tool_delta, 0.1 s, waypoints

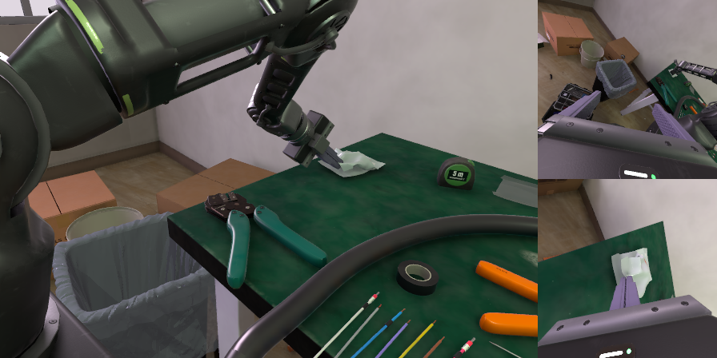R 168 358 798, 64 64 43, 53 -77 37, 1. L -592 104 228, 39 61 68, 91 -38 -18, 110. Camera 1137, 1 45 89, 100 -2 0

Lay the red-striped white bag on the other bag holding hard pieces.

R500500500500500500517 L500500500500500500500
